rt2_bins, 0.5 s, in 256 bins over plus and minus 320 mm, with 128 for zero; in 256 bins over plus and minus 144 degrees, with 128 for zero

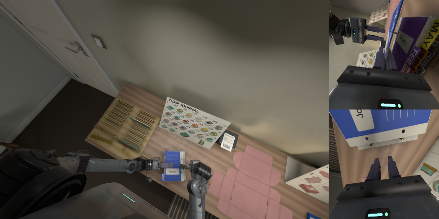R 244 -156 99, -2 3 -100, 88 47 0, 24. L 194 -30 97, 46 -88 -8, -4 7 -100, 8. Base. Head 29 68. Camera 210 27 981, 33 18 -93, 48 -88 0

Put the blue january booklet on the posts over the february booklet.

0 128 128 128 128 128 128 191 132 122 126 128 128 128 241 128 128 128 128 128
